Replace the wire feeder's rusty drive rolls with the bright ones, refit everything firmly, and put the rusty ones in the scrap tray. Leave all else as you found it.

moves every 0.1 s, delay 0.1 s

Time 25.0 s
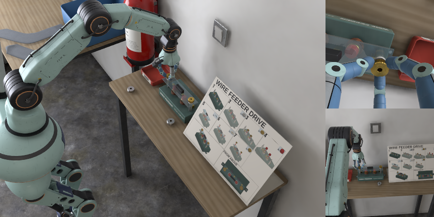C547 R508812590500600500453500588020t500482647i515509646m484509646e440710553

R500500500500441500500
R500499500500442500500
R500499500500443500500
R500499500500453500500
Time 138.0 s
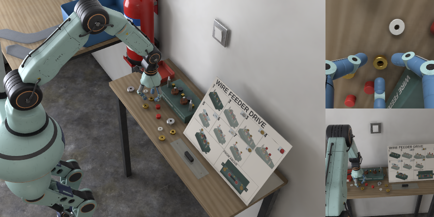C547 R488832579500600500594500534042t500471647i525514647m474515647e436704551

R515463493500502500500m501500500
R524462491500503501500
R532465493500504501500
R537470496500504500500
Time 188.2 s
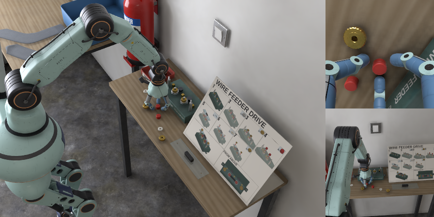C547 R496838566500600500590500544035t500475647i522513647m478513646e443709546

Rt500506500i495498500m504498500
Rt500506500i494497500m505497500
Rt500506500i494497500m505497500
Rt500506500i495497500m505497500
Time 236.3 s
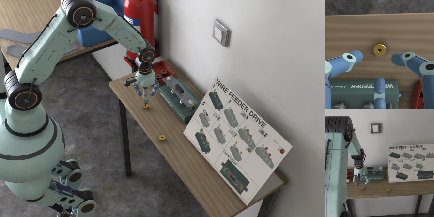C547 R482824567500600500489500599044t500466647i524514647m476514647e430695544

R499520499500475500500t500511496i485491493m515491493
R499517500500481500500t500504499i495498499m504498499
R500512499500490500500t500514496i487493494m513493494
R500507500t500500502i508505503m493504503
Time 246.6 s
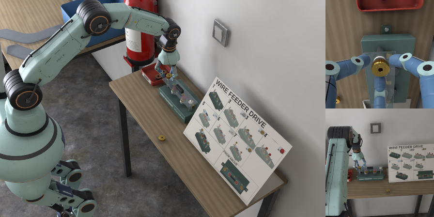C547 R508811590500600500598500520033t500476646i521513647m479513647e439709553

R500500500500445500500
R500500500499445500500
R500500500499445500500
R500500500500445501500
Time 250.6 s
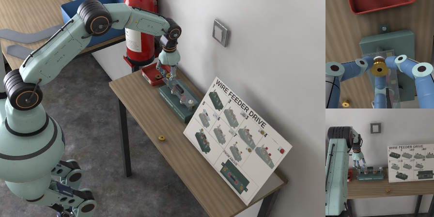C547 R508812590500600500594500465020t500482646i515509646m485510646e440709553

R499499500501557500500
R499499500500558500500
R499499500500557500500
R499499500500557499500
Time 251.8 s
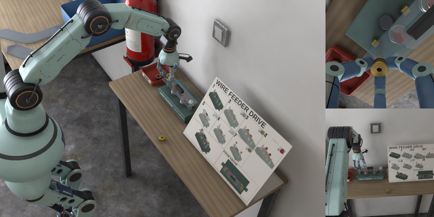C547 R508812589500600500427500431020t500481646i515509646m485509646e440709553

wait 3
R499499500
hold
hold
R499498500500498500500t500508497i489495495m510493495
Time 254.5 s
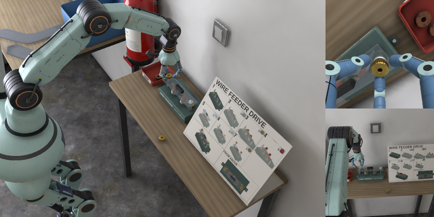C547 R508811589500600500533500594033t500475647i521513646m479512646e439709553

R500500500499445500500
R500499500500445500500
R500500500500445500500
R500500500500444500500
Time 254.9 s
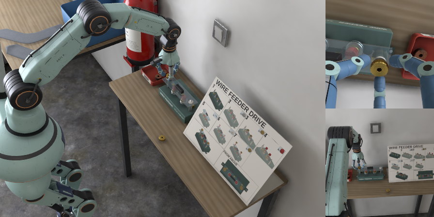C547 R508811589500600500453500588033t500475647i521513646m479512646e439709553

R500500500499445500500
R500500500499444500500
R500500500500446501500
R500500500500455501500
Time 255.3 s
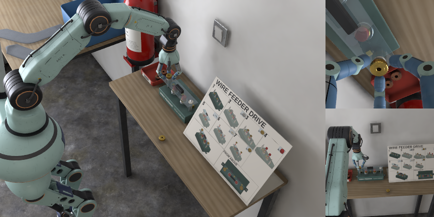C547 R508811589500600500406500535033t500475647i521513646m479512646e439709553

R500500500500466500500
R500500500500482499500
hold
hold
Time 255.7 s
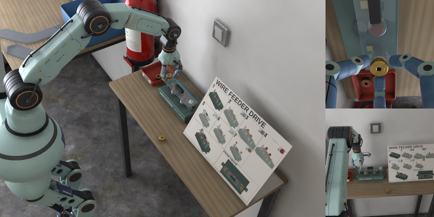C547 R508811589501600500400501503033t500475647i521513646m479512646e439709553

hold
hold
hold
R500501500
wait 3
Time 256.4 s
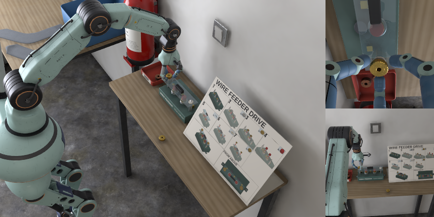C547 R508812589501600500400501503033t500475647i521513646m479512646e439709553

Rt500505500i497497500m504498500
R500500500500502500500
R500500500500504500500t500505500i497498500m504498500
R500500500500506500500t500500499i496498500m504498500
R500500500500511500500t500499500m500499500
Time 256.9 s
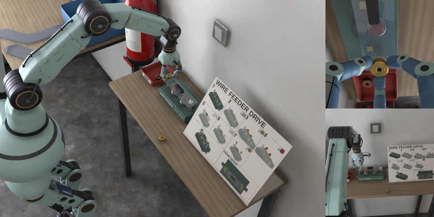C547 R508812589501600500400501509025t500479647i517510646m483510647e439709553

R500500500500519500500i496498500
R500500500500531500500t500504499i496498498m505497498
R500500500500542500500t500511496i489494494m513492494
R500500500500550500500t500516493i482490489m520488489
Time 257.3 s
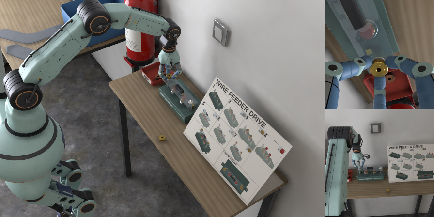C547 R508812589500600500414500551022t500480646i516508646m484510647e439709553

R500500500500555500500t500516493i481490489m520487488
R500500500501557500500
R500500500501556500500
R500500499500556500500t500514493
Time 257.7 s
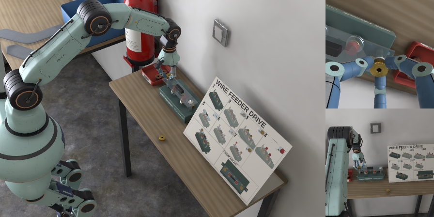C547 R508812590500600500479500598020t500481646i515508646m485510646e440709553

R500500499500557500500
R500500499500556500500
R500499499500557500500
R500500499500558500500
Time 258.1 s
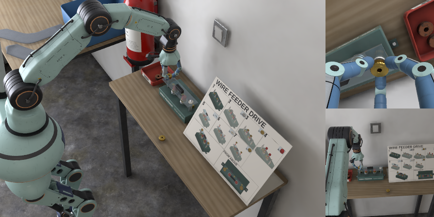C547 R508812590500600500560500580020t500482646i515508646m485511646e440709553

R500500499500558500500
R499499499500557499500i481491489
R499500499500557499500
R499500499501557500500
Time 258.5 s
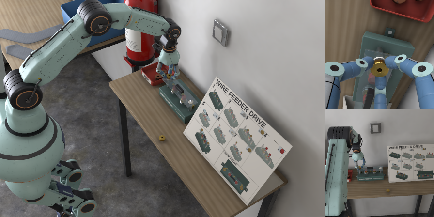C547 R508812590500600500600500506020t500482646i515508646m485511646e439709553

R499499499501556500500
R499499499500557500500
R499500499500557500500
R499500499500557500500i480491488m518486488
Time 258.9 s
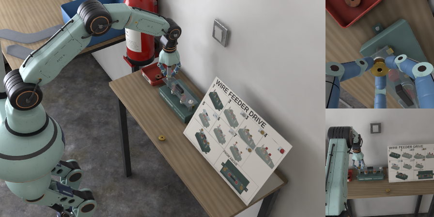C547 R508812590500600500563500422020t500482646i516508646m485510646e440709553

R499500499500556500500
R499500500500557500500
R499499500500557500500
R499499500500556499500
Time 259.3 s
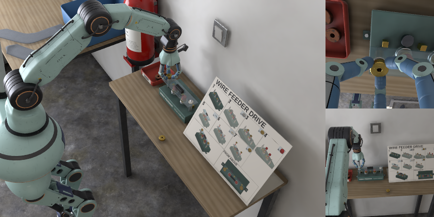C547 R508812589500600500493500400020t500481646i515508646m485510646e440710553

R499500500500555499500i480492489
R499499500500546500500
R499499500500535500500
R499500500500519500500
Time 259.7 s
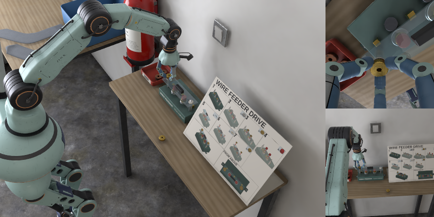C547 R508812589500600500431500427020t500481646i515508646m485509646e440709553

Rt500512494i483494491m516488490
Rt500513494i481493490m517488489
Rt500514493i481492489m519487488
Rt500511495i485494492m514490492
R499499501500498500500t500504499i495498498m505497498
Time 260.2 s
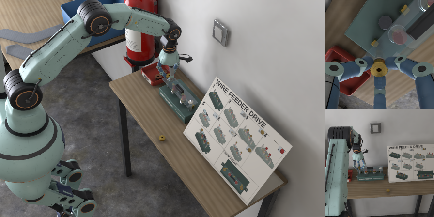C547 R508812589500600500427500432020t500481646i515508646m485509646e440709553

R499499501500494500500t500499500i501501500m499501500
R499500500500485500500t500497500i503502500m497502500
R500500500500473500500t500496500i503502500m497502500
R500500500500460500500
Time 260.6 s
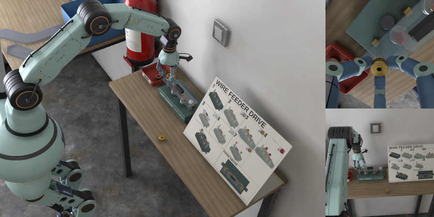C547 R508812589500600500439500420026t500478646i518510646m483510646e440709553

R500500500500450500500t500499500
R500500500500445500500i501501500m498501500
R500500500500445500500i502501500
R500500500500444500500t500499500
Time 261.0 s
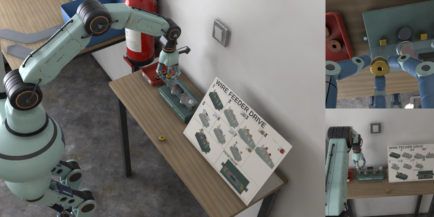C547 R508812589500600500510500400030t500476646i519511646m480512647e439709553

R500500500499445501500
R500500500499444501500m499500500
R500500500500445500500
R500500500500444500500
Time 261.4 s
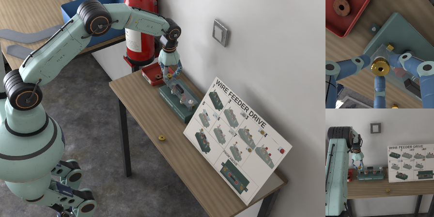C547 R508812590500600500580500440032t500476646i521512646m479512647e439709553

R500500500500444500500
R501500500500445501500
R501500500500445501500
R500500500500444500500
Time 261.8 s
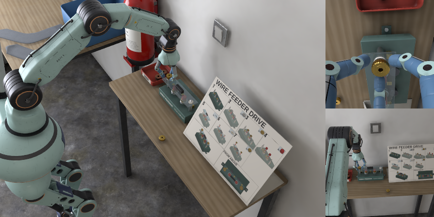C547 R508812589500600500598500519033t500476646i521512646m479512647e440709553

R500500500500445500500
R500500500499444500500
R500500500499445500500
R500500500500445500500
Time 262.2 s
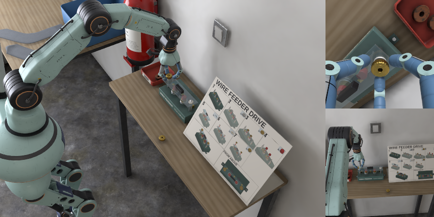C547 R508812589500600500552500586033t500476646i521512646m479512647e440709553

R500500500500445500500
R500500500499444500500
R500500500499445500500
R500500500500444501500
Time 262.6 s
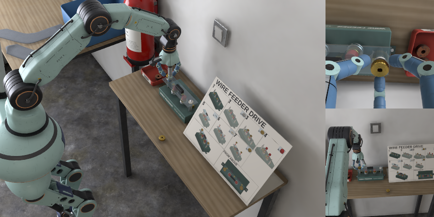C547 R508812589500600500471500596033t500476646i521512646m479512647e440709553

R500500500500445501500
R500500500500444500500
R499500500500446500500
R500500500500455500500
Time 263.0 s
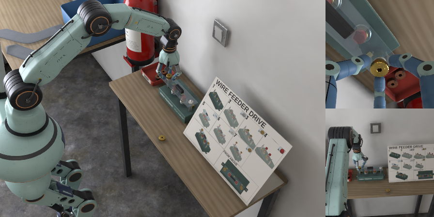C547 R508812589500600500406500534033t500476646i521512646m479512647e440709553

R500500500500467500500
R500500500500482500500
hold
R500500500500499500500
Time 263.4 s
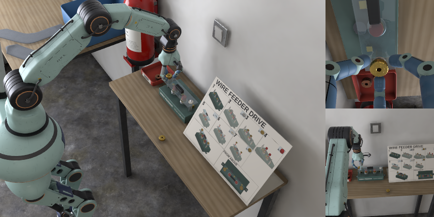C547 R508812589500600500400500503033t500476646i521512646m479512647e440709553

hold
hold
R500500500500501500500t500505500i496498500m504498500
R500500500500503500500
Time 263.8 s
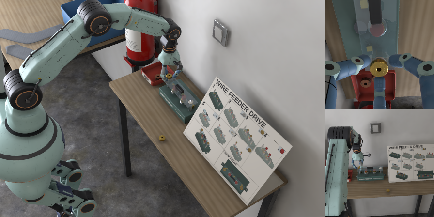C547 R508812589500600500400500503033t500476646i521512646m479512647e440709553

R500500500500504500500t500505500m504498500
R500500500500506500500t500499500i496498500m504498500
R500500500500511500500t500499500i496498500m505497500
R500500500500518500500i496498500m500499500
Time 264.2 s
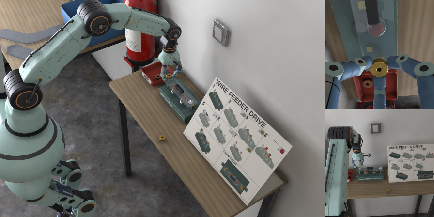C547 R508812589500600500401500511025t500479647i517510647m483510647e440709553

R500500500500531500500t500507498i494496497m507495496
R500500500500542499500t500513495i487492492m514491491
R500500500500550499500t500516493i482491489m519489489
R500500500500554500500t500516492i481490488m520488488
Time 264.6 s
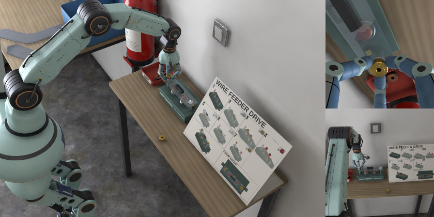C547 R508812590501600500419500558021t500481646i515508646m484510646e439709553

R500499500500557500500
R500499500500557500500i481491489m519487488
R500499499500557500500
R500499499501557500500
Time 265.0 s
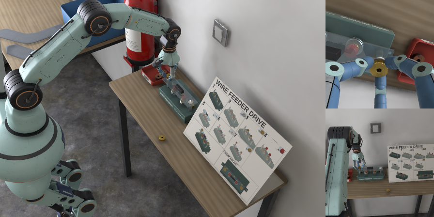C547 R508812590500600500490500600020t500481646i515508646m485510646e440710553

R500499499501556500500
R500499499500556500500
R500499499500557500500
R500499499500558499500
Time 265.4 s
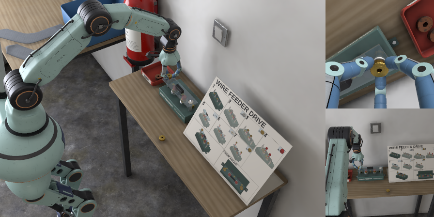C547 R508812590500600500568500573020t500482646i515508646m485510646e440710553

R499499499500558500500
R499499499500557500500
R499499499500557500500
R499499499500558499500
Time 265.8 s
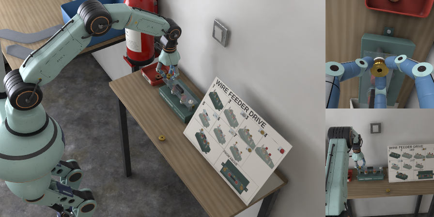C547 R508812590500600500600500496020t500482646i515508646m485511646e440710553

R499499499500556500500
R499499499501556500500
R499499499501557500500i480491488
R499499499500558500500
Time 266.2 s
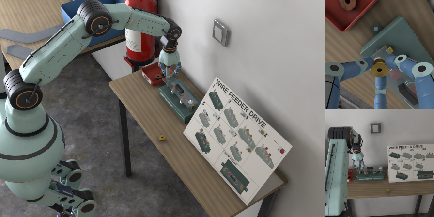C547 R508812590500600500563500422020t500482646i515508646m485511646e440710553

R499499500500557500500
R499499500500556499500
R499499500500556499500
R499499500500555500500
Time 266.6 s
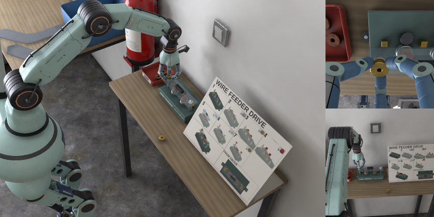C547 R508812589500600500483500401020t500482646i515508646m485510646e440709553

R499499500500547500500
R499499500500534500500
R499499500500519500500
Ri480492488
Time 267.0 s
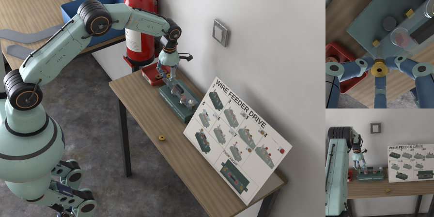C547 R508812589500600500429500430020t500482646i515508646m485510646e440710553

hold
hold
R499499500500498500500t500507497i489496495m510493495
R499499500500494500500t500499500i500499500m501500500
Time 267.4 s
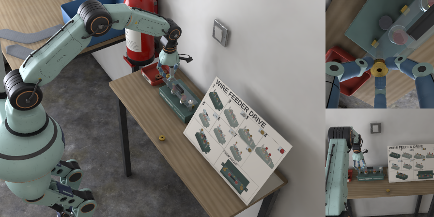C547 R508812589500600500427500431020t500482646i515509646m485510646e440710553

R499500500500484500500t500498500i502501500m498501500
R499500501500473500500t500496500i504502500m497503500
R500500500500460500500
R500501500500450500500
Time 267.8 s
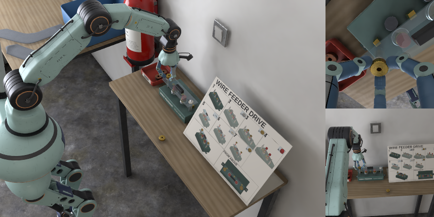C547 R508812590500600500451500413027t500478646i518511646m482511646e440709553

R500501500500445500500t500501500
R500501500500444500500t500501500i501501500m498500500
R500500500500445501500t500499500i502501500
R500500500499445501500m498500500
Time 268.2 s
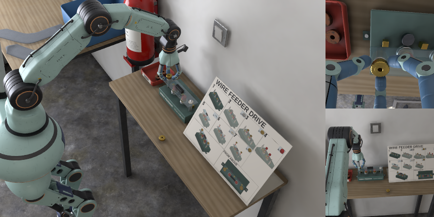C547 R508812590500600500539500408030t500477646i520511646m480513647e440710553

R500500500500444500500
R500500500500444500500m499500500
R500500500500444500500
R500500500500445500500
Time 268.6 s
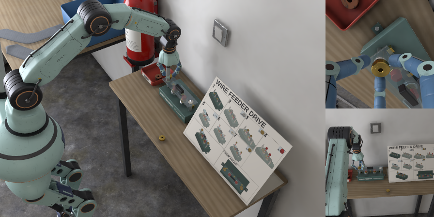C547 R508812589500600500591500459033t500476646i521512646m479513647e440709553

R501500500500445500500
R500500500499445500500
R500500500499444501500
R500500500499445501500
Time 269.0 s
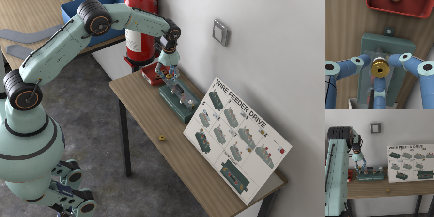C547 R508812590500600500592500539033t500476646i521512646m479512647e440710553

R500500500500444500500
R500500500500445500500
R500500500500445500500
R500500500500445500500
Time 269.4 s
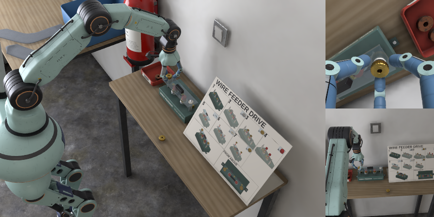C547 R508812589500600500533500594033t500476646i521512646m479512647e440709553

R500500500499444500500
R500500500499445500500
R500500500499444501500
R500500500500445501500
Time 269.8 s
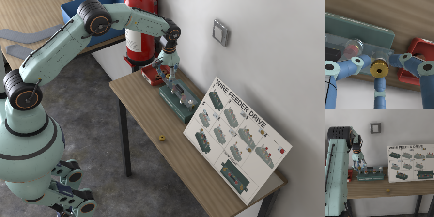C547 R508812590500600500453500588033t500476646i521512646m479512647e440710553

R500500500500444500500
R500500500500446500500
R500500500500455500500
R500500500500467500500
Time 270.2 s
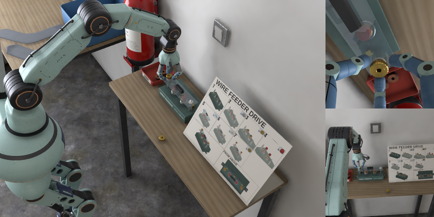C547 R508812590500600500404500527033t500476646i521512646m479512647e440710553

R500500500500481500500
R500500500
hold
hold
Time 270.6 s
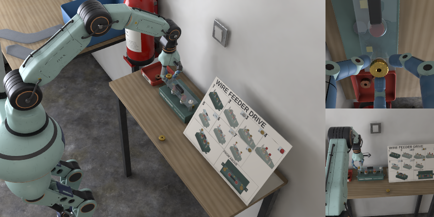C547 R508813589500600500400500503033t500476646i521512646m479512647e440710553

R500500500500501500500t500504500i496498500m504497500
R500500500500502500500
R500500500500504500500t500504500m504497500
R500500500500506500500t500504500i496498500m505497500
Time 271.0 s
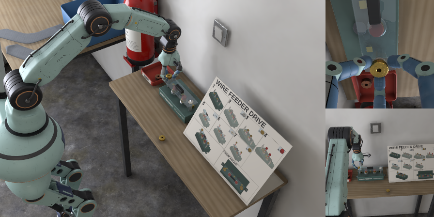C547 R508812589500600500400500508025t500479646i518510646m482510647e440710553

R500500500500511500500t500499500i496498500
R500500500500519500500m500500499
R500500500500531500500t500504498i496498498m506496497
R500500500500541500500t500511496i488494494m513492493
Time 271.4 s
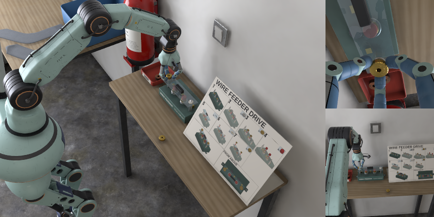C547 R508812589500600500406500535024t500479646i516509647m483510647e440710553

R500500500500550500500t500516493i482491489m519488489
R500500500500555500500t500516493i481490488m521487487
R500500500500556499500
R500499499500556499500
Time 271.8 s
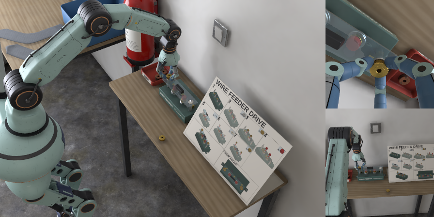C547 R508813590500600500459500591020t500481646i515508646m485510646e440710553

R500499499500557500500
R500500499501557500500
R500499499501558500500
R500499499500557500500
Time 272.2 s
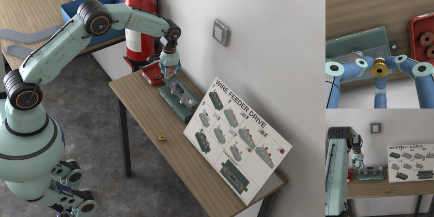C547 R508813590500600500542500591020t500482646i515508646m485511646e440710553

R500500499500557500500
R499499499500557500500
R499499499500558500500
R499500500500558500500i480490488m519485487
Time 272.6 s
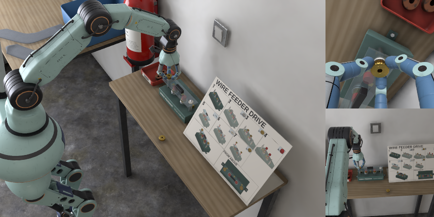C547 R508813590500600500596500527020t500482646i516508646m486511646e440710553

R499499500501556499500
R499499499501557499500
R499499499500558500500
R499499499500557500500i480491488
